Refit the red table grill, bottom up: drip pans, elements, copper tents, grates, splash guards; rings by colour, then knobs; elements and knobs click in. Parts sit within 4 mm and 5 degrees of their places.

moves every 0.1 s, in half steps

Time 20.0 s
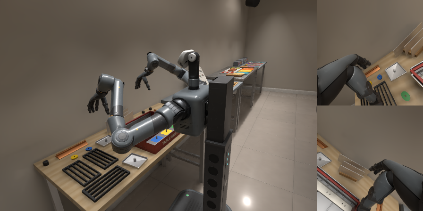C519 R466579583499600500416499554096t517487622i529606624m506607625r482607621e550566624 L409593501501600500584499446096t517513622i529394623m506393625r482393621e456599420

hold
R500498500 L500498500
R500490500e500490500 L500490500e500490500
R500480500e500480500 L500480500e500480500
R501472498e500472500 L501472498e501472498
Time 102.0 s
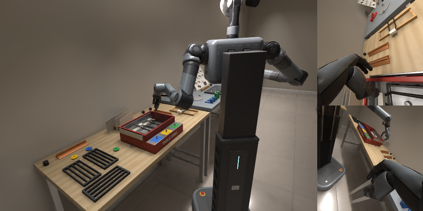C519 R669622609500600500400500492025t517526624i525568624m506568624r487541567e720565532 L493626592473596500499499400054t517489623i527418625m506418625r487460566e532576483

L569510569500462503500e549552564
L567510570500462503500e519536562
L567510570502462501500e498528563
L566510569502462501500e499528572
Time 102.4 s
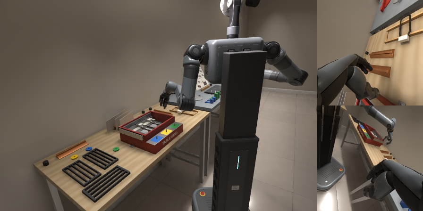C519 R669622609500600500400500492025t517526624i525568624m506568624r487541567e720565532 L508628607473596492527500404054t517489623i527418625m506418625r487460566e538586497

L567510570500464500500e497524580
L570510570500464500500e492520588
L570510570500462503500e494516595
L569510569502462501500e506512602
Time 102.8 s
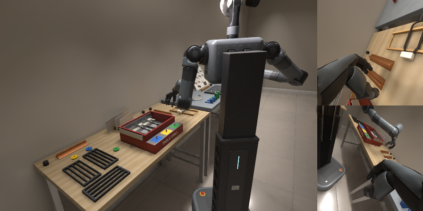C519 R669622609500600500400500492025t517526624i525568624m506568624r487541567e720565532 L521630619475596485549500413054t517489623i527418625m506418625r487460566e537590516

L569508571500464500500e511506606
L570510570500464500500e515498611
L570512567500464500500e512488611
L563524562500468500500e507480605
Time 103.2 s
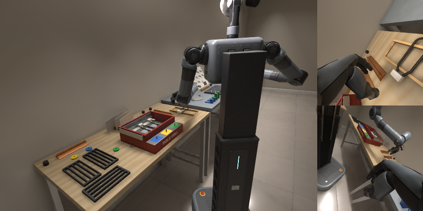C519 R669622610500600500400500492025t517526624i525568624m506568624r487541567e720565532 L538633636479595478573500431054t517489623i527418625m506418625r487460566e540590540

L552538554500472500500e512478591
L534548535501482498500e510482560
L518548516501490498500e502488531
L505530504e496494512
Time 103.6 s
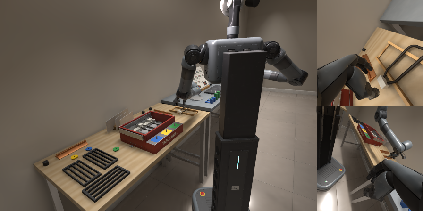C519 R669622610500600500400500492025t517526624i525568624m506568624r487541567e720565532 L544642642482595476580500441054t517489623i527418625m506418625r487460566e542586554

hold
hold
hold
L500518500
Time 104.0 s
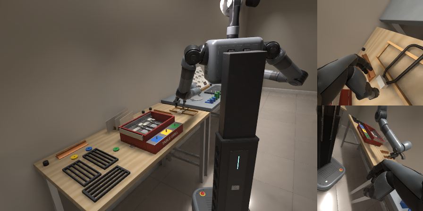C519 R669622609500600500400500492025t517526624i525568624m506568624r487541567e720565532 L544643642482595476581500441054t517489623i527418625m506418625r487460566e541586555

L501536498
L501544498
L500540500t500497500i500503500m500503500
L500534500t500495500i500505500m500505500
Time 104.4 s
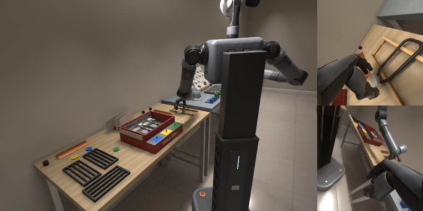C519 R669622610500600500400500492025t517526624i525568624m506568624r487541567e720565532 L544651642482595476581500441054t517489623i527419625m506418625r487460566e543586555

L501524498t500495500m500505500e495496506
L501512498t500496500i499506500m500505500e491496506
L498504499t500496500i499506500m500505500
Lt500496500i499506500m500505500
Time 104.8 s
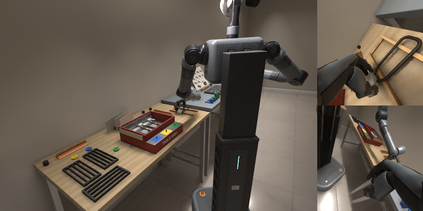C519 R669622610500600500400500492025t517526624i525568624m506568624r487541567e720565532 L544655642482595476581500441040t517483623i526427625m506426625r487460566e542585556

Lt500496500i500501500m500505500
Lt499500500m500505500
Li500503499m500501500
Lt502477495i499514497m500510496r500500499
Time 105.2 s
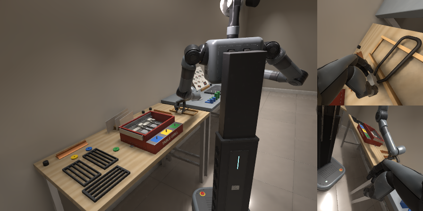C519 R669622610500600500400500492025t517526624i525568624m506568624r487541567e720565532 L544655642482595476581500441037t517483624i526428625m506429625r487460566e542585556

Lt505456483i498524492m500520491r500500497
Lt508444471i497530489m500527487
Li497530488r500500497
Lt508445471i497532488m500528487r500500497
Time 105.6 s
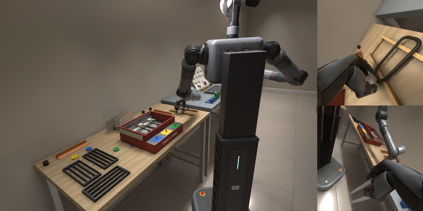C519 R669622610500600500400500492025t517526624i525568624m506568624r487541567e720565532 L544655642482596476581500441033t516479623i526429624m506429624r487460563e542585556

hold
Lt509446470r500500497
hold
L500498500i497532487r500499497
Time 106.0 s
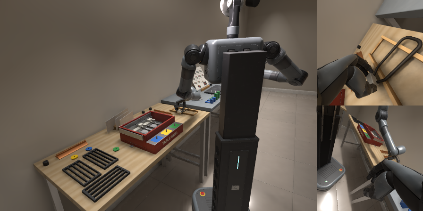C519 R669622610500600500400500492025t517526624i525568624m506568624r487541567e720565532 L544655642482596476581500441032t515478623i526429625m506429624r487460560e542585556

L500484500
L498468499
L495444496t510446470m500529486r500499498
L490422487
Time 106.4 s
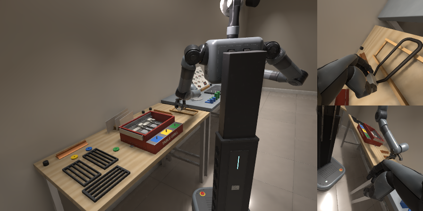C519 R669622610500600500400500492025t517526624i525568624m506568624r487541567e720565532 L543646641482596476581500441032t515478623i526429625m506429624r487458557e541585555

L478414476500502500500
L466418465500504500500
L453432453500504500500
L445446444500506500500e446502442
